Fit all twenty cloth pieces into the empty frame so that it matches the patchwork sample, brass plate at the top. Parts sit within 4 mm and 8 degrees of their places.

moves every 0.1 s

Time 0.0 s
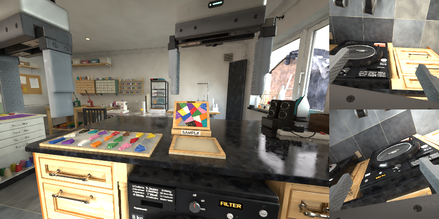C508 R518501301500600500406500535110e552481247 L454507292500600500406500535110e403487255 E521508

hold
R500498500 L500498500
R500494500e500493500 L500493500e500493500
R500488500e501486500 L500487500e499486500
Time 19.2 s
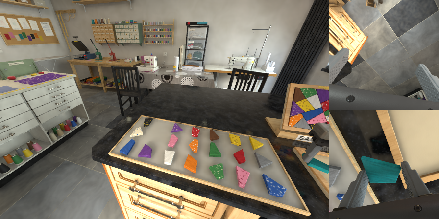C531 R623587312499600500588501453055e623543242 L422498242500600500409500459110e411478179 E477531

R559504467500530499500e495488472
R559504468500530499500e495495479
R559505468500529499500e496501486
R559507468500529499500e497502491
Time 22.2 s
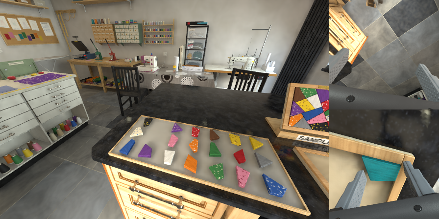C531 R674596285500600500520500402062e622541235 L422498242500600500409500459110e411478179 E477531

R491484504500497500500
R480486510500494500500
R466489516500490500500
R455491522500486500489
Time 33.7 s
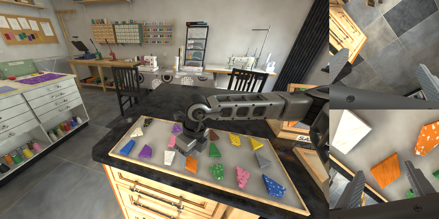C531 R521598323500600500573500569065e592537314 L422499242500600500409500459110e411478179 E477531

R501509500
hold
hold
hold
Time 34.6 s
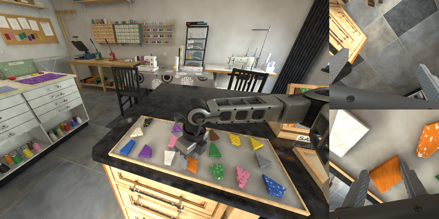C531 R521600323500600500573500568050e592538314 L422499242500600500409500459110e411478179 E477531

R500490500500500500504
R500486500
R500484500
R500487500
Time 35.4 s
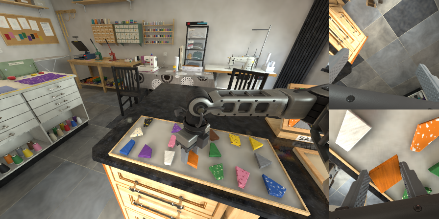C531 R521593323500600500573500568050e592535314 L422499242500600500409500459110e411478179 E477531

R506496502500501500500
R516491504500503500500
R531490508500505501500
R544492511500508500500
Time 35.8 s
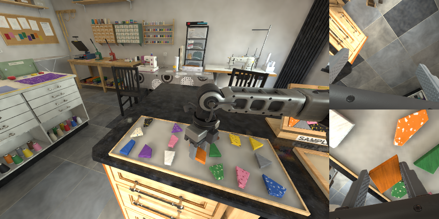C531 R531590326500600500577500564050e599535309 L422499242500600500409500459110e411478179 E477531

R556493512500511500500
R564494511500512500500
R568495509500512499500
R568497507499512499500
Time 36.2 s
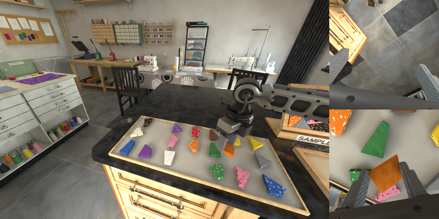C531 R558587331500600500587500549050e614536290 L422499242500600500409500459110e411478179 E477531

R567498504500513499500e521506454
R568499501500513499500e516509455 Le502501501
R568499498500512500500e512508458
R568500496500512500500e508506462
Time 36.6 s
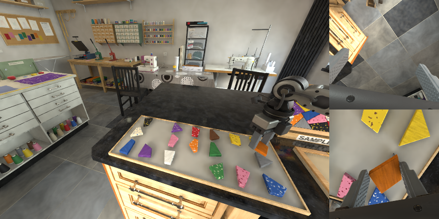C531 R587586331499600500595501532050e622538271 L422498242500600500409500459110e412478179 E477531

R568501493500513499500e506506464
R567500490500513499500
R567500487500512499500
R567500485500512499500
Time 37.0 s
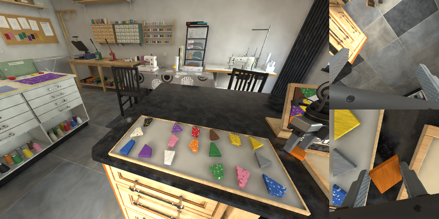C531 R617586327499600500599501513050e624540257 L422498242500600500409500459110e412478179 E477531

R566501482500513499500e500502481
R564501479500513499500e499505483
R563503477500512499500
R562505474500512499500
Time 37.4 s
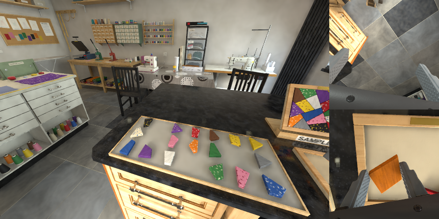C531 R645588317499600500600501494050e624542249 L422499242500600500409500459110e411478179 E477531

R562506471500512499500
R560507470500512499500e500501499
R553508471500512499500
R544509474500510499500
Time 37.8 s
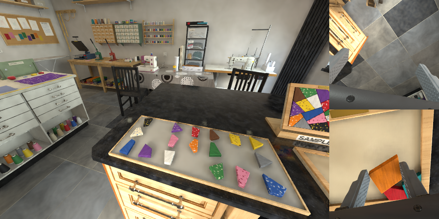C531 R669591305499600500597501477050e624541248 L422498242500600500409500459110e411478179 E477531

R531510480500507499500
R519510489500504499500
R508506496
R502502500
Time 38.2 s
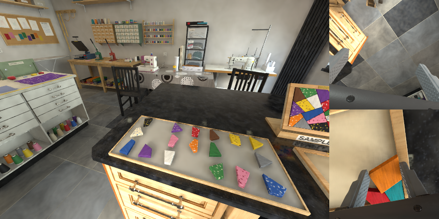C531 R676594300500600500596500472050e624541250 L422498242500600500409500459110e412478179 E477531

hold
hold
R500502501
R500504501
R499505500
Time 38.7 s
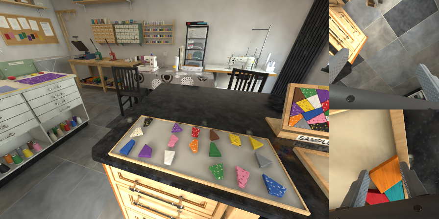C531 R676595300500600500596500472050e624541250 L422498242500600500409500459110e412478179 E477531

R499506500
R500507500
R501507500
hold
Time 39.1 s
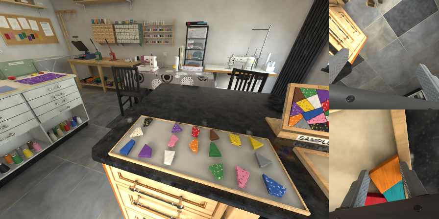C531 R676598300500600500596500472050e624542250 L422498242500600500409500459110e412478179 E477531

R500501500
hold
hold
R500500500500500500510
R500500500500500500507
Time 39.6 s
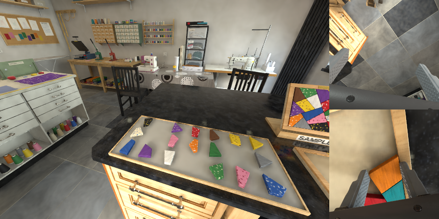C531 R676598300500600500596500472060e624542250 L422498242500600500409500459110e412478179 E477531

hold
hold
R500499500
R500493500
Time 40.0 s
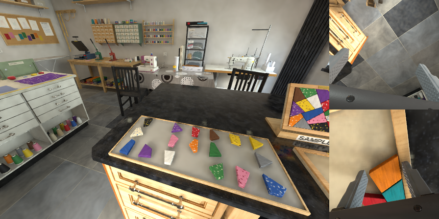C531 R676598300500600500596500472057e624542250 L422498242500600500409500459110e412478179 E477531

R499487500
R493486502e500499496
R485489504
R471492509
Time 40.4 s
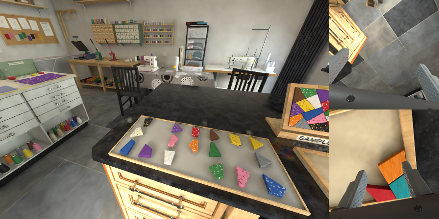C531 R672592301500600500596500472057e624541248 L422498242500600500409500459110e412478179 E477531

R458493513
R446494517e498503485
R438494520500501501500e498506490
R435495521e499505496
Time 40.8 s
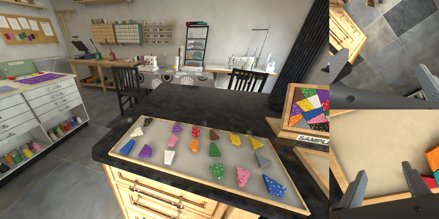C531 R648589309501600500596499471057e623542241 L422498242500600500409500459110e412478179 E477531

R435496520e500502501
R435497520e501502507
R435497521500500501505e502501516
R435498522e503499522
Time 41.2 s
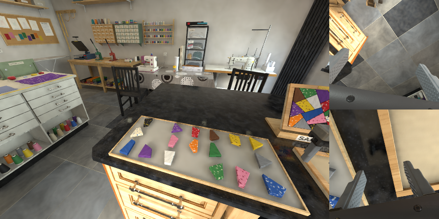C531 R620588317501600500596499471062e624543244 L422499242500600500409500459110e412478179 E477531

R435499521e503496527
R435499521e502496534
R435499521e500495540
R435500521e496494548
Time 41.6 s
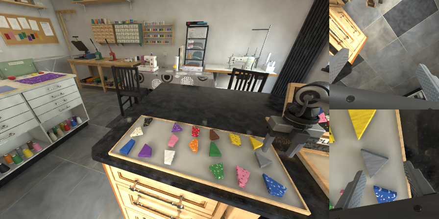C531 R592587325500600500596500471062e624541259 L422498242500600500409500459110e412478179 E477531

R436500521e492494551
R436500520
R436500520
R436501520
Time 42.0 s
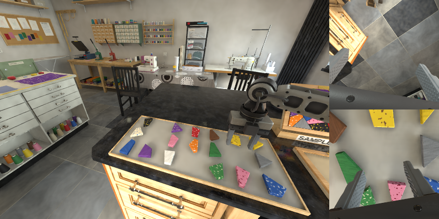C531 R564588334500600500596500471062e618537282 L422498242500600500409500459110e412478179 E477531

R436500521
R436499521
R436500520
R436501520
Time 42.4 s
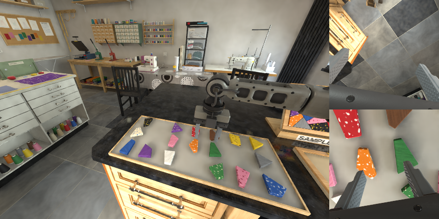C531 R536588342500600499596499471062e602534306 L422498242500600500409500459110e412478179 E477531

R436501520
R436502521501501500500e445495536
R436503521e442494530
R436503521
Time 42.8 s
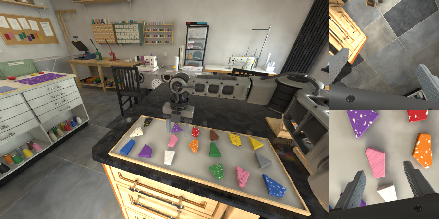C531 R508589350501600500595499470062e578531322 L422498242500600500409500459110e412478179 E477531

R436504521
R436505521
R438506521
R444505519
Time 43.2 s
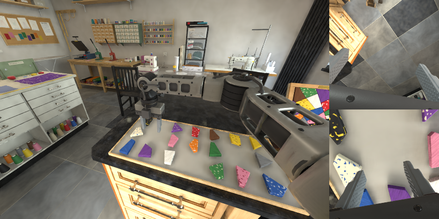C531 R480591358501600499595499470062e548533327 L422498242500600500409500459110e412478179 E477531

R452506516
R466506513501500501500
R480506509
R492504505
